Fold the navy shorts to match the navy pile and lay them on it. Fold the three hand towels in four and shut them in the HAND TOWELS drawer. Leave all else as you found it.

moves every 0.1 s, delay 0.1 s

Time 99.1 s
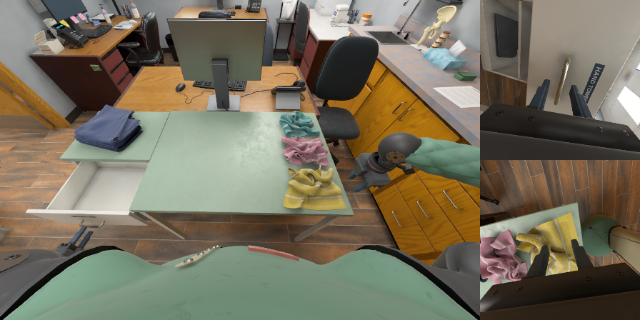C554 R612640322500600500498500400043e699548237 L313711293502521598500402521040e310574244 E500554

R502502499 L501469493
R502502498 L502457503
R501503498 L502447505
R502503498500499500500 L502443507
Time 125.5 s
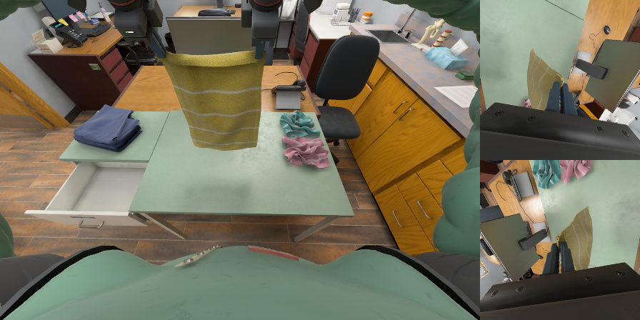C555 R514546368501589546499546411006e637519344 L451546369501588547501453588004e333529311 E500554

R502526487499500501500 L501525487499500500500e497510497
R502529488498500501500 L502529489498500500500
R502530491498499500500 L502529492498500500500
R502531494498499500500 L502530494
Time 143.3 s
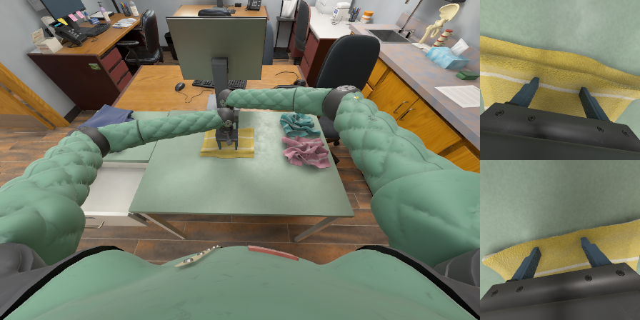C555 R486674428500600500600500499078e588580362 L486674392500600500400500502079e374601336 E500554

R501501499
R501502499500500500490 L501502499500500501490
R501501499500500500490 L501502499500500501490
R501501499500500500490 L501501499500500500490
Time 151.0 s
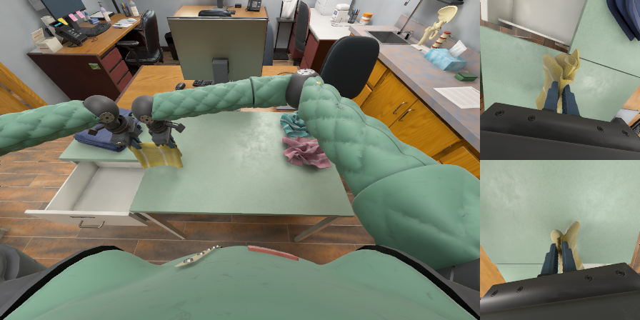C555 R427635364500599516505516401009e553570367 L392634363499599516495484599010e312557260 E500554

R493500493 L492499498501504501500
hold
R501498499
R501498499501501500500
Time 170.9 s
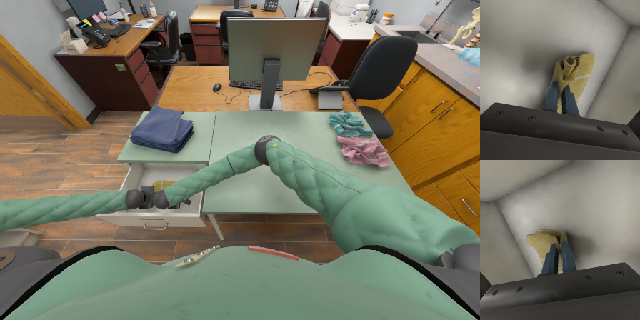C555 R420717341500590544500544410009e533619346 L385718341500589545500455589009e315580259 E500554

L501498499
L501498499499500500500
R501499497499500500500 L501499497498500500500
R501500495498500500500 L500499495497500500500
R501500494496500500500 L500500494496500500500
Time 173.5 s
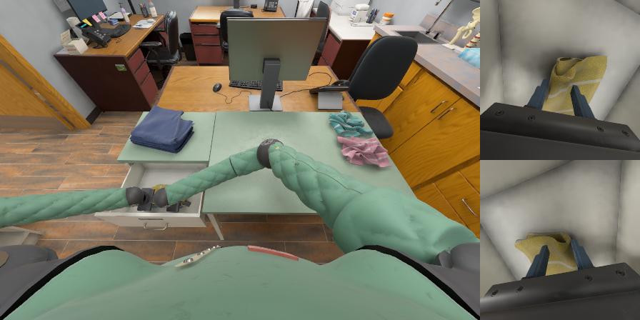C555 R420720332500596527500527404044e535622344 L385720333500596526500474596044e315579261 E500554

R501499499500500500540 L501498499500500500540
R501498500500500500523 L501498499500500500540
R501498500 L501498499500500500527
hold
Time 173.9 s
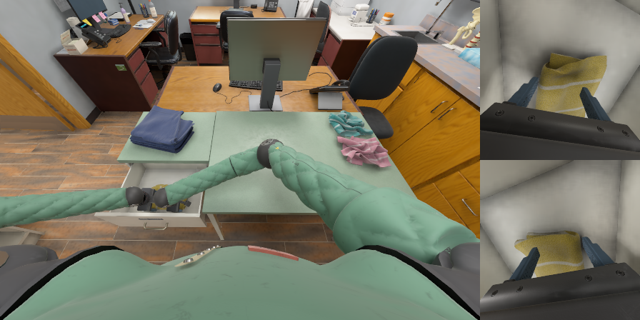C555 R420720333500596527500527404088e535622344 L385720333500597526500474597085e315579261 E500554

hold
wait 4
R500491500 L500491500
R500482501499500500500 L500483501
R500472502 L500473502
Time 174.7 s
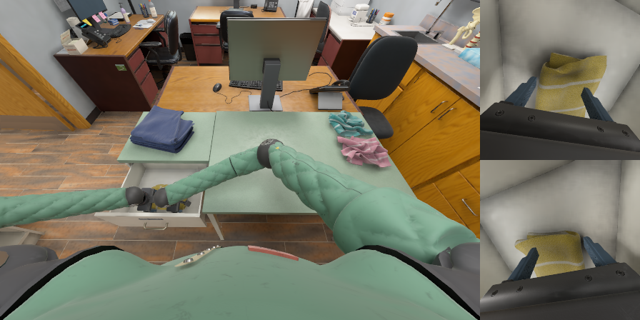C555 R420719333500596527500527404088e536622344 L385719333500597526500474597088e315578260 E500554

R501467503499499500500e502485510 L501467503499500500500
R501461505498500501500e502481512 L501462504
R501459506498500501491 L500460505498500500492
R502458506497500500500 L501458506498500500500
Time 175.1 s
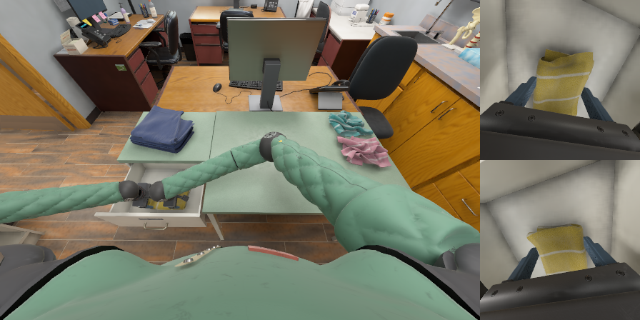C555 R420706334500597525500525403088e538616349 L384707334500597525500475597088e313572257 E500554

R503459506497500499483 L501458507497500500484
R504458507497500500500 L501458507496500500500
R506459507497500500493e506481511 L501459507496500500492
R508459509497500500500 L501460507497500500500
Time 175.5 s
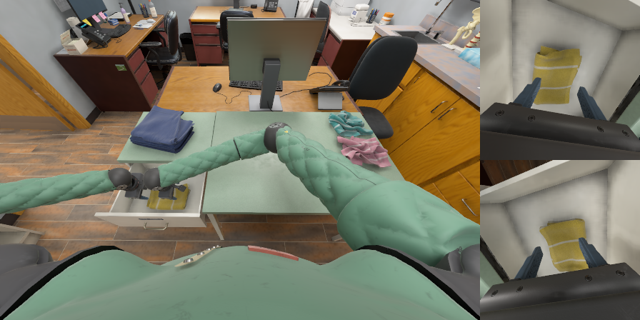C555 R421690337500598521500521402071e541609353 L384690337500598521500479598072e311564252 E500554

R508459509496500500494 L500459509497500500494
R508465507 L501464508497500500500
R508469507497500500497 L501468507497500500497
R507475506 L501475506
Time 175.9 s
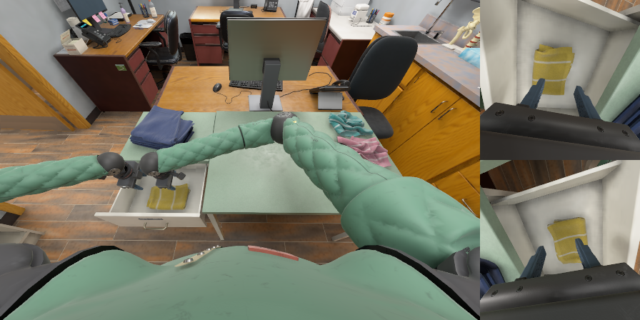C555 R424674341500599516500516401058e546601358 L384674341501599516500484599058e310560249 E500554

R505482504 L501482504
R503491501 L501491501499500500500
L500495500
hold
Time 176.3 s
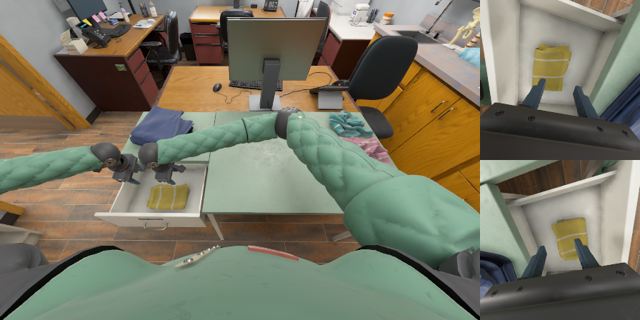C555 R425666343500599514500514401055e549598360 L384666343501599514500486599055e310558248 E500554

R501499499499500500500
R501498499
R501498499500500500500
hold
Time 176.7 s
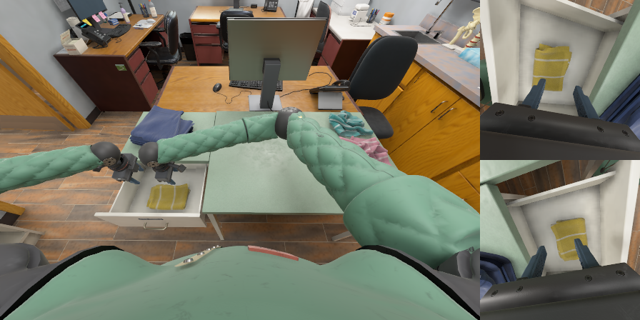C555 R426666343500599513500513401055e549598360 L384666343501599514500486599055e310558248 E500554

R501499499
R503494502 L503494501
R507485506499500500500e503491504 L505485505500500501500
R512473511498500500495e509485507 L509473511499500501495
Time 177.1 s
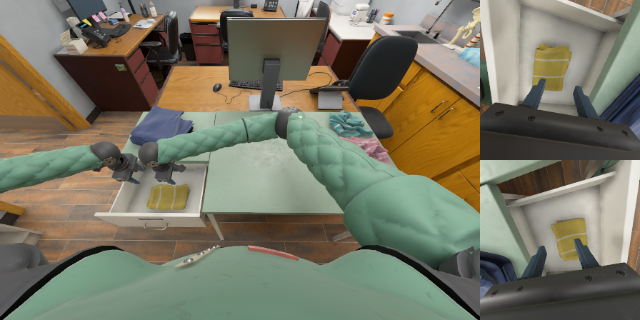C555 R426666343500599514500514401055e549597360 L384666343501599514500486599055e310558249 E500554

R517463515498500500500e514481508 L513463515497500501500e502500516
R521458517498500500493e519480508 L518457518497500500492e503500522
R525458519497500500500e523479508 L521458519497500500500
R529463518497500500497 L524463518497500500497
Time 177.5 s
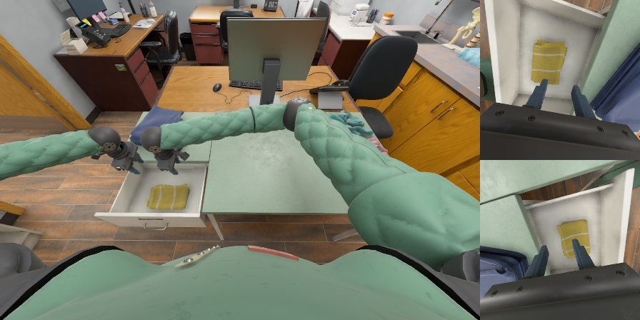C555 R432653349500599511500511401047e557589363 L389652349500599511500489599047e310557253 E500554

R532470517497501500500 L525470516497500501500
R534480513 L528479514497500501500
R537483513498500500500 L532484513498500500500
R542486512 L537486513
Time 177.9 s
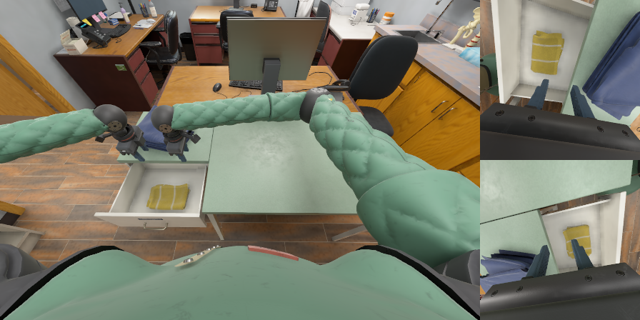C555 R444640356500600507499507400044e570583365 L399640356499600507500493600044e312560265 E500554

R545488512499500500500 L540487512499500500500
R549488511499500499500e544490496 L544489511
R551489511 L546490511499500500500e520510547
R554490511499500500500 L549490510499500500500e523510549
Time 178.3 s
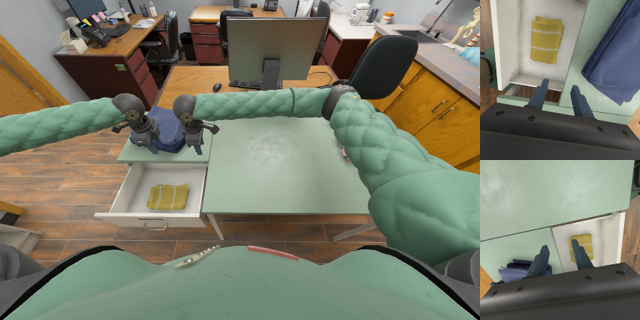C555 R462635362500600505500505400044e588579364 L415635362499600505500495600044e318564281 E500554

R554491509498500500500 L550491509499500500500e526511549
R556492508 L552493508499500500500e530513550
R557492509499500500500 L553492508499500500500e532510550
R557493508 L554493508499500500500
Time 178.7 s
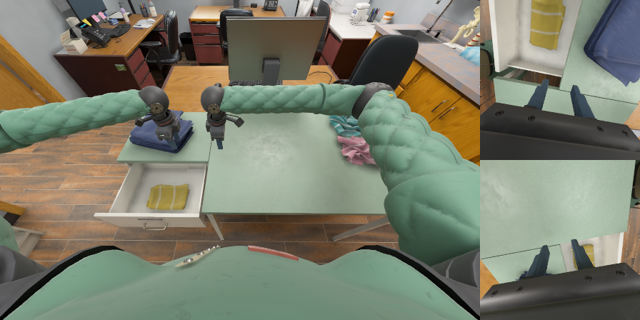C555 R484632366500600504500504400044e610575358 L435632366499600503500497600044e327568301 E500554

R557494507498500500500 L553494507499500500500
R556495506 L553495506
R556495506 L552495506499500500500
R554495506499500499500 L551495506e542507541
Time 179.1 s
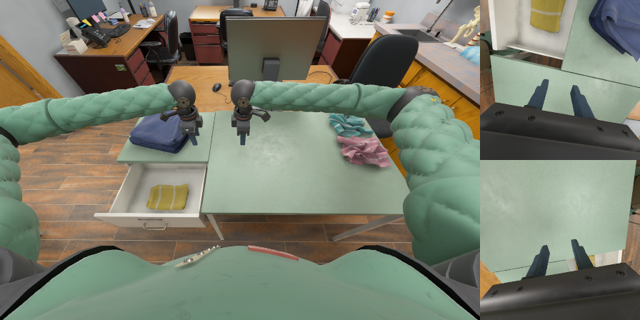C555 R508630370499600502500502400044e633572348 L457630370499600502500498600044e341572320 E500554

R554495505 L551496505499500500500e542505539
R553496505 L550496505
R553496505e538492469 L550496505
R553496505e536491468 L551496505
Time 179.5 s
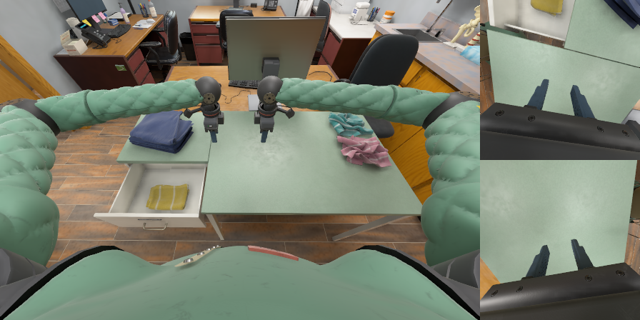C555 R530628372500600501500501400044e650569335 L477629372499600500500500600044e358574336 E500554

R552496505e533492468 L550497504
R552496505e530493468 L550497504
R552497504e529493467 L549497504
R552497504 L550497504
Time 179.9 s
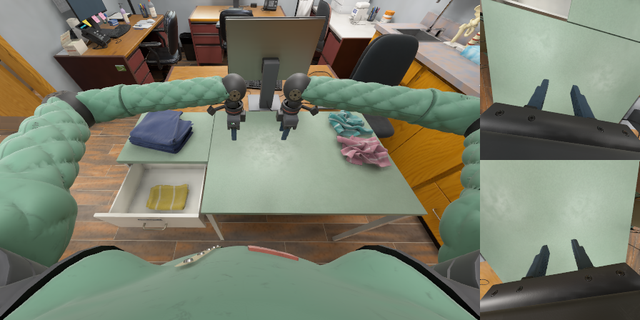C555 R552627375500600500500500400044e665565321 L498628375499600500500500600044e376576348 E500554

R552496503 L551497503
R551496503 L550498503
R551497503 L550498503
R552498503 L551498503e552500516
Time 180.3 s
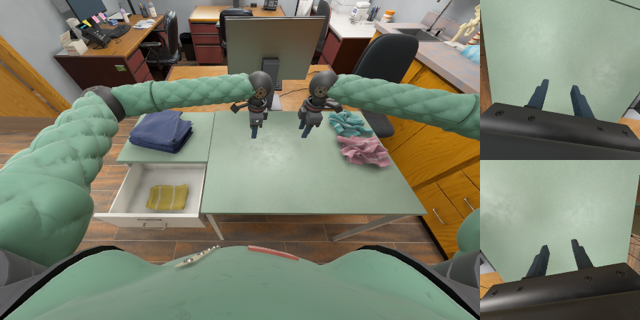C555 R573626377500600501500501400044e677562305 L519627377499600500500500600044e395577357 E500554

R552497502 L552497502
R548497501e514492473 L547497501
R544498501 L543498500
R535498501 L535498500
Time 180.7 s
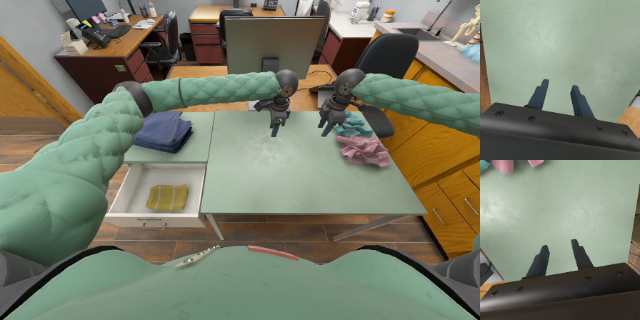C555 R595626378500600500500500400044e684559290 L540627378498600500500500600044e416577363 E500554

R524498500 L525499500
R514497500 L514498500
R505498499
L500498499
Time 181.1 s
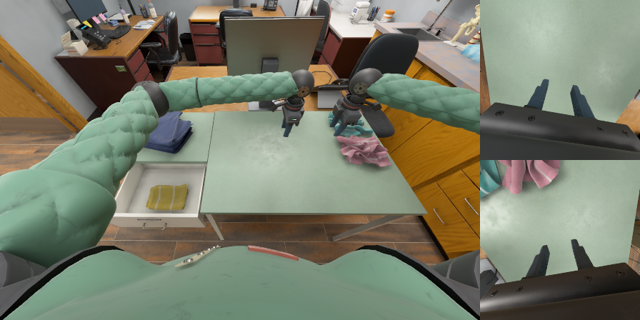C555 R606626379500600500500500400044e687558283 L551627379499600500500500600044e426578365 E500554

R499498499
hold
hold
hold
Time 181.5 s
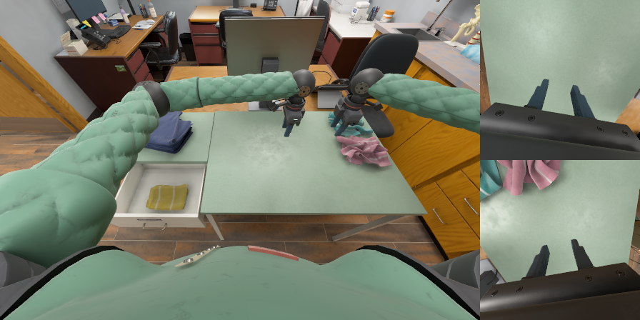C555 R607626379500600500500500400044e688558282 L552627379499600500500500600044e427578365 E500554

R497498499 L498499498
hold
hold
hold
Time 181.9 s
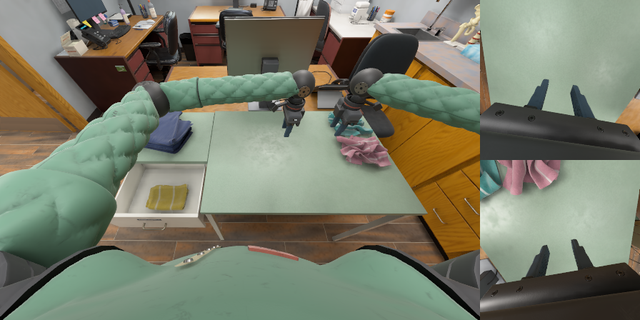C555 R606626379500600501500501400044e687558283 L552627379499600500500500600044e427578365 E500554

hold
hold
B500498500
B500493500
B500487500
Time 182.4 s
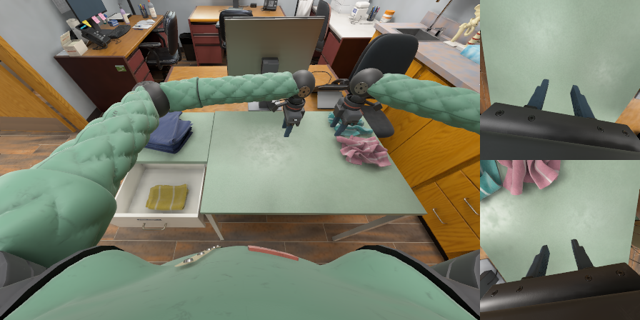C555 R607626379500600501500501400044e688558283 L552627379499600500500500600044e427578365 E500554

B500481500
L501499499 B500476500
B500472500
B499467500
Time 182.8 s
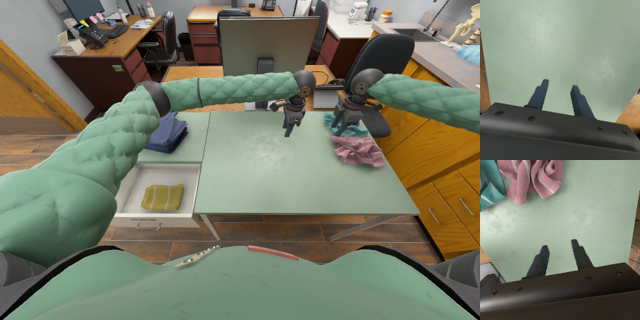C555 R607626379500600500500500400044e687558282 L553627379499600500500500600044e427578365 E500554

B499463500
B500459500
B500457500
R499499499 B500454499
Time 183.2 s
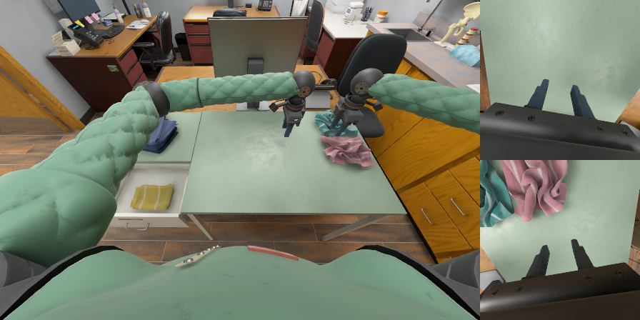C555 R607626379500600501500501400044e686558283 L552627379499600500500500600044e425578365 E500554

B499452499
B499451499
B500450500
B500450500
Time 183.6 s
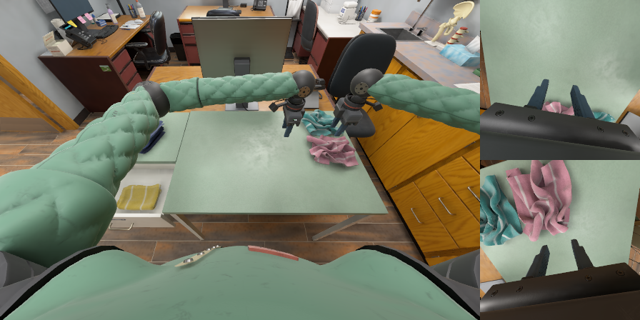C555 R606626379500600501500501400044e685558282 L552627379499600500500500600044e424578365 E500554

B500449500
B499452500
B499453499
B499455499
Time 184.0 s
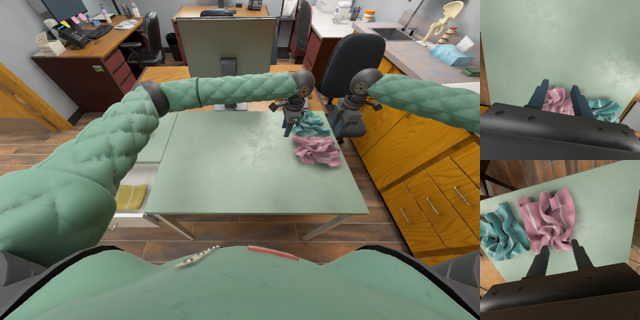C555 R606626379500600500500500400044e685558283 L552628379499600500500500600044e424578364 E500554

B500459500
B500461500
B500466500
B500471500
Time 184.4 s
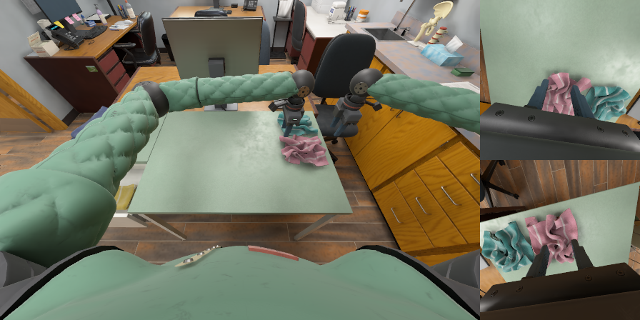C555 R606626379500600501500501400044e685558283 L551627379499600500500500600044e424578365 E500554

B500475500
B500480500
B500486500
B500491500
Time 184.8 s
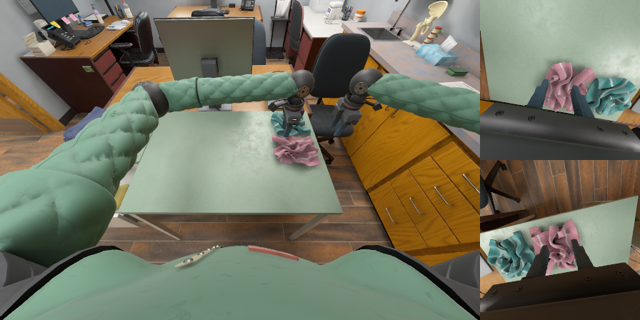C555 R606626379500600501500501400044e686558283 L551627379499600500500500600044e425578365 E500554

hold
hold
L499498498
R499498498 L500499495501497499500
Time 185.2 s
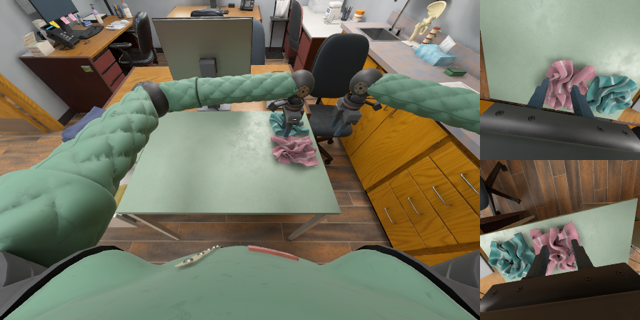C555 R606626379500600501500501400044e687558283 L551627379499600500500500600044e426578365 E500554

R500499497500499500500 L503499490501494498500
R498500497500498500500 L504500486502490497500
R497501497500497500500 L504500483503487496497
R496502497500497500500 L503502481503485495500
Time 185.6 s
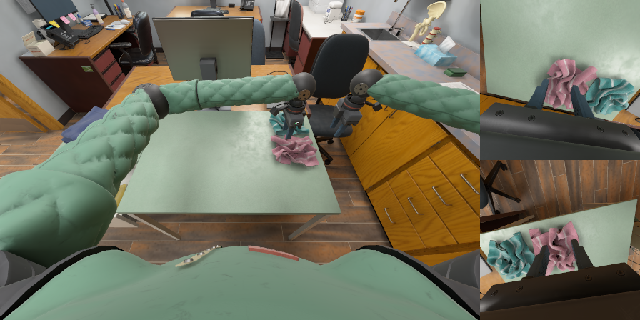C555 R606627378500600500502500400044e687558282 L553628375502600503490498599044e426579364 E500554

R495503496500497500497 L503504481503485495500
R495504496500497500500 L503506482503484495500
R496505496500497500500 L504506484503484495500
R497507496500497500500 L504508485503484494500
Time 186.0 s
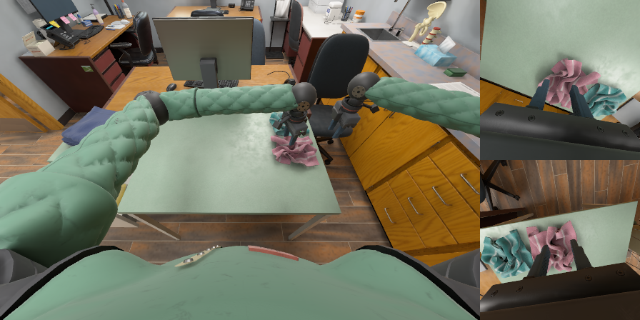C555 R605628378500600500506500400041e688558283 L555630368508599508467495594041e425585363 E500554

R497508496500497500500 L504509486503484494500
R497509496500497500500 L503510488503484495500
R496510496500497500500 L503511489503484495497
R496511496500497500497 L503513490503484495500e503515495
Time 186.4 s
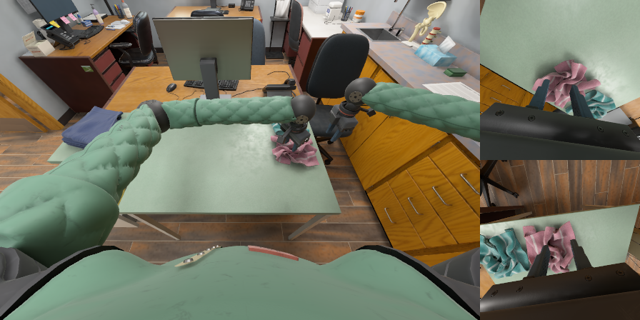C555 R604633376500600500511500401041e687559283 L557634363513598515446494584041e425592361 E500554

R496512495500497500500 L503514491503484495500e503517494
R497513496500497499500 L503514493503484495500
R497514496500497499500 L502516494503484495500
R497515496500497500500 L502517495504484495500
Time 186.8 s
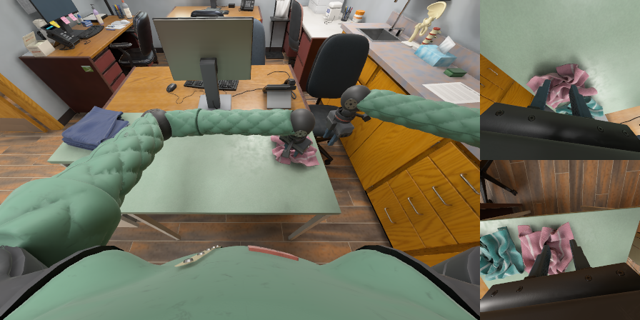C555 R603639375501600500515500401038e687561283 L558641360515596522427496569038e425599358 E500554

R497515496500497500500 L502517496504484495500
R498515496500497500500 L502517498504484494497
R497517496500497500497 L502520499504485494500
R497520496500497500500 L501524500504486495500e505520490
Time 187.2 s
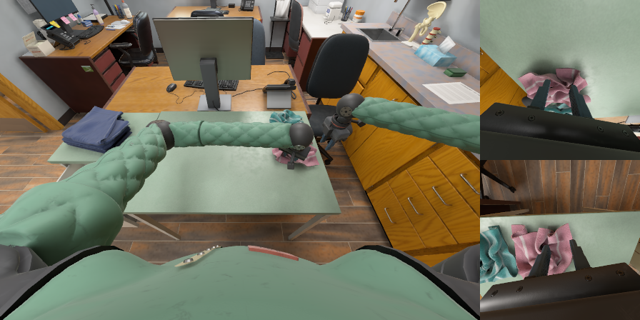C555 R602646374500600500519500402038e686563284 L560649359516594531413499549037e426608354 E500554

R498523496500497500500 L501528502505488497500
R499526496501497500500e496506507 L501532503506489497500
R499526497501497500500e496507507 L501532504506491498500
R498521497 L500528503505494498500
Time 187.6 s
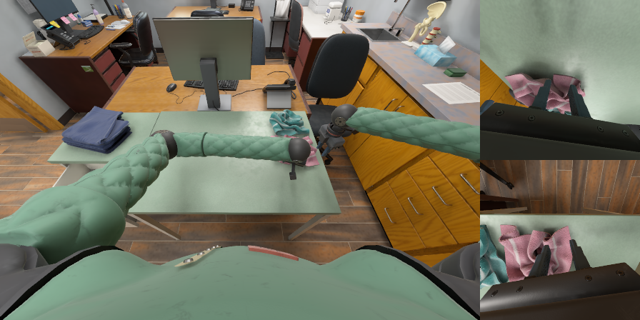C555 R601657373500600500524500403038e686566285 L560662360514590541406500533035e427617350 E500554

R498514497500498500500 L500519502504496498500
R498507498500499500500 L499510501
hold
L499498499
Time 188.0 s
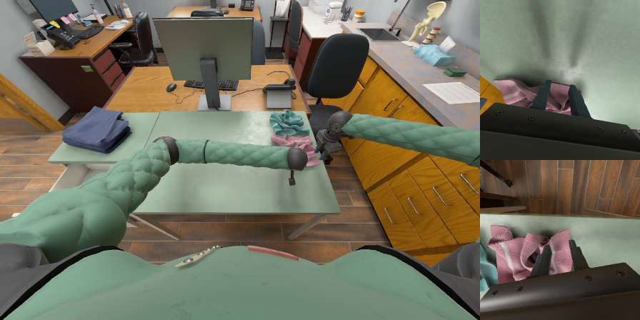C555 R601663372500600500526500403035e685568286 L561669362514588545404500529035e427622346 E500554

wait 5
R500498499 L500498499
hold
hold
hold
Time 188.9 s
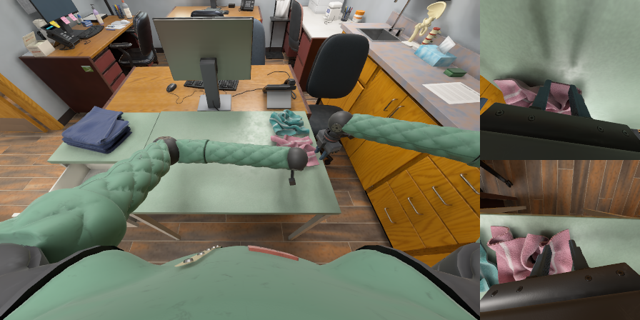C555 R601662372500600500526500403035e685568286 L561669362514588545404500529035e428622346 E500554

R499501499 L500500502
R499504499 L501501506
R498508499 L503503509
R498511499 L503504512
R498513499 L503505513500499501500e508497503
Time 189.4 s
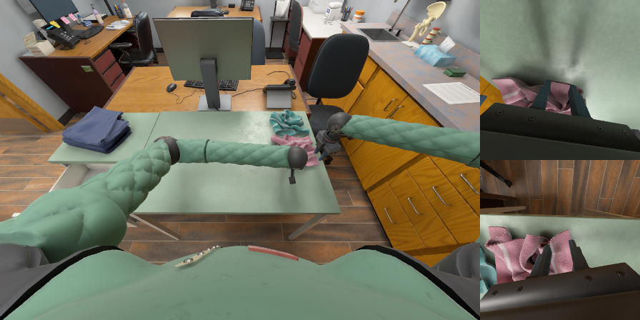C555 R601664372500600500526500403035e685569286 L562670364514588545404500529035e428622346 E500554

R499514499 L503504514e508496503
R499513499 L503503512500500500500e507497502
R498511499 L502503510
R498509498 L502501507
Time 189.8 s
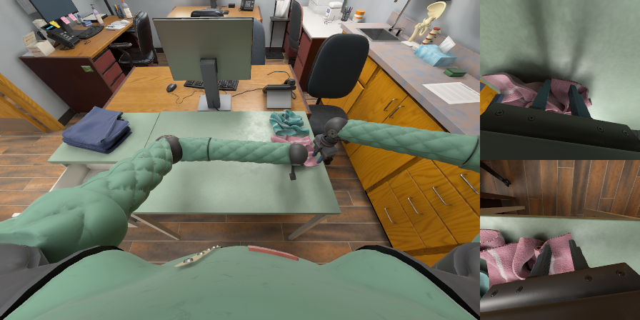C555 R601671372500600500526500403035e684571287 L563672370513588545404499528035e430621347 E500554

R498506498 L501500504
R499502499 L500499502
hold
hold
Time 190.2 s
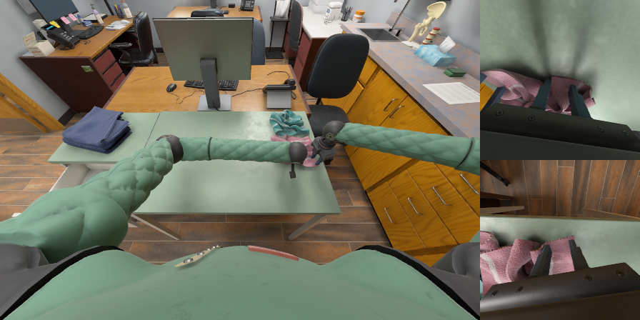C555 R601674372500600500526500403035e683573288 L564673372513588545404500528035e431621347 E500554

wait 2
R499499499
R499500499 L500500500
R499501499 L500501500
R499501499 L500501500
R499501499 L499501500
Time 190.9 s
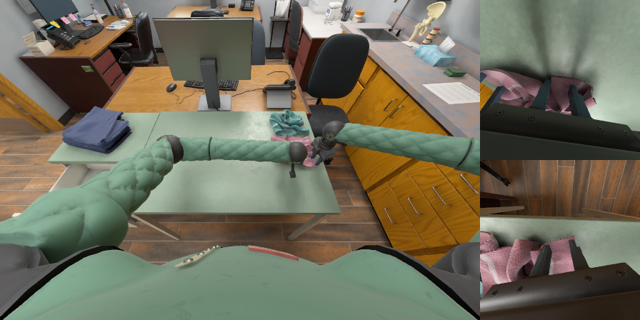C555 R601675372500600500526500403035e683573288 L564674373513588545404500528035e431621347 E500554

hold
hold
R500501499500500500493 L499501499499500500493
hold
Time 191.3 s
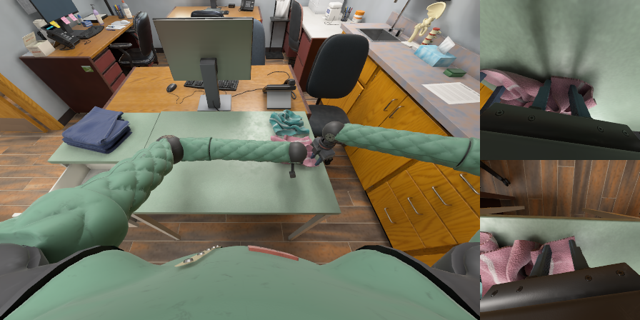C555 R601675372500600500526500403034e683573289 L564674373513588545404500528035e431621347 E500554

hold
R499501499499500500490 L500500500
R499501498499500500493 L500500500500500500493
hold
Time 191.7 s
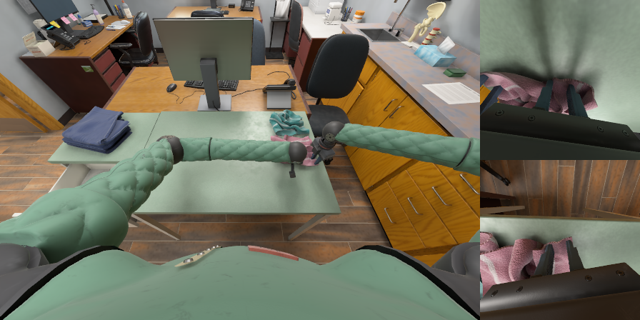C555 R601675373500600500526500403021e683573289 L564675373513589544404500528021e431621347 E500554

R500500498500500499493 L500500499500500500493
R500501498
R499501498499500500500 L500501500
hold
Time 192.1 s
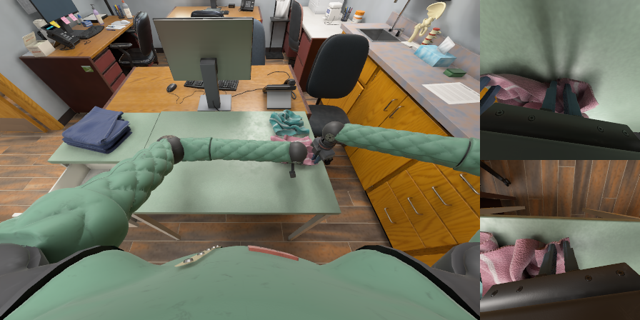C555 R601675373500600501526501403014e683573289 L565675373513589545404500528014e432621347 E500554

R500501498499500500493 L499500499500500500494
hold
R500501498500500500494 L500501499500500500493
hold
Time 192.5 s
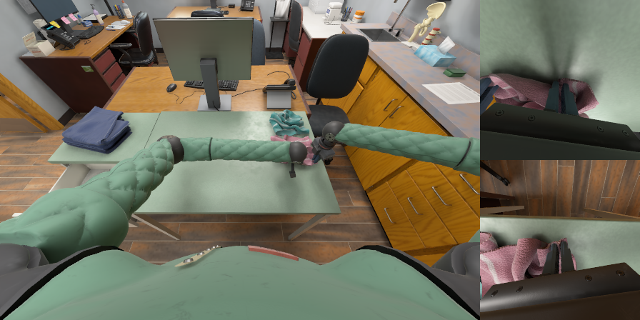C555 R601675373500600500526500403004e683573289 L564675374513589545404500528003e432621347 E500554

hold
hold
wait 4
R499494497 L498495498500504499500
R499487496499501499500 L495488495499507500500
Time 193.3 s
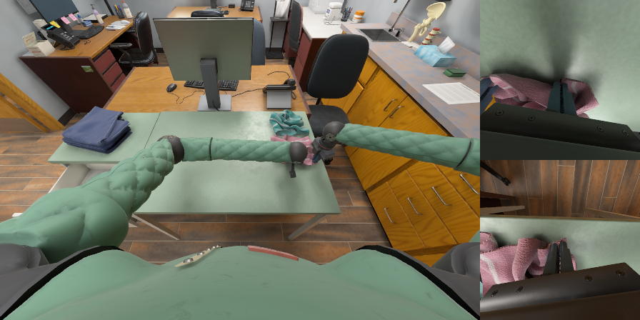C555 R601675372500600500525501403004e683573288 L565675373513589545404499528003e432621347 E500554

R499478495499502499500 L492479493499510500500
R498471495500503499500 L490473492499513500500
R498467494500503500500 L488469492498515500500e482478511
R498469494500503500500 L487469493497517501500
